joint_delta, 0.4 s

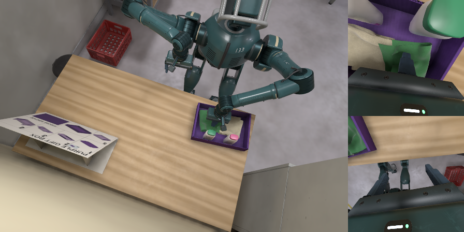R joints 147 53 -111 124 -51 92 61, 310 -193 1014, 5 1 -100, 9 -100 -1, 99. L joints 128 16 -128 103 -65 59 77, 450 63 858, 14 1 -99, 11 -99 1, 0. Torso joints 249. Base. Camera 853 -87 1883, -34 -6 -94, -31 95 5

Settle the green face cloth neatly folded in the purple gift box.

R501500501499501501500500 L491551496527464506493500 T499 B500500500
